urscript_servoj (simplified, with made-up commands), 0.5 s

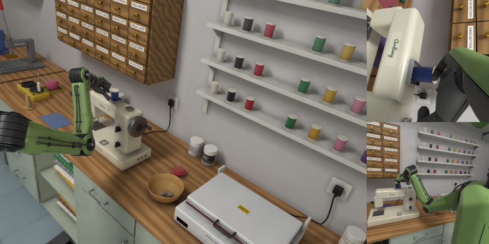R joints 45 27 111 -103 -38, 586 -395 353, 17 -72 -68, 98 22 2, 32, tips 16 14 108, 16 80 109, 6 43 74, -10 40 66. Torso joints 763. Camera -728 -587 984, 86 -12 -49, -6 -99 13
servoj([0.7856, 0.4625, 1.9422, -1.8021, -0.6681])
rq_move(169)
set_thumb([0.016, 0.014, 0.108])
set_index([0.016, 0.080, 0.109])
set_middle([0.006, 0.043, 0.074])
set_ring([-0.010, 0.040, 0.066])
set_torso([0.763])

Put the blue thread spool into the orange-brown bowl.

servoj([0.9643, 0.3719, 1.6652, -1.6587, -0.8381])
set_thumb([0.016, 0.014, 0.109])
set_middle([0.006, 0.043, 0.073])
